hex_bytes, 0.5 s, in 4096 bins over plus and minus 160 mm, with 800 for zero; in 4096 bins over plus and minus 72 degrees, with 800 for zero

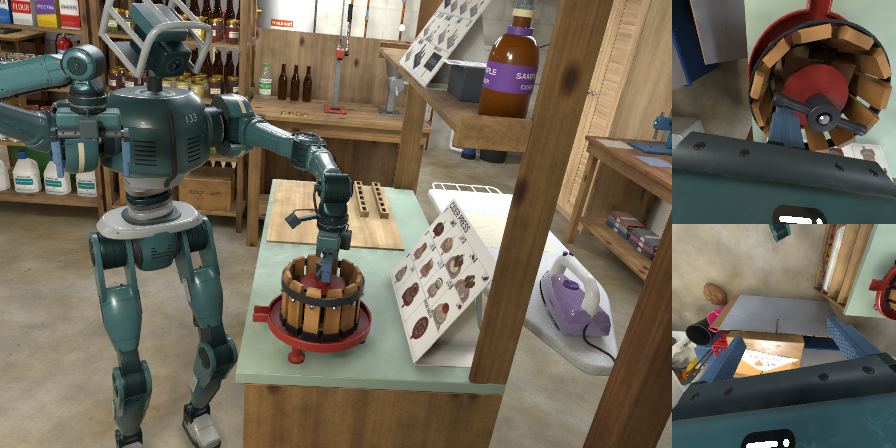R -450 389 1035, 0 100 0, 94 0 34, 110. L 34 599 1053, 0 100 -1, 10 1 99, 0. Base. Camera 798, 4 41 91, 100 -9 0

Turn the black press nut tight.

80080080080080080000089C808801800800800FFF800800800
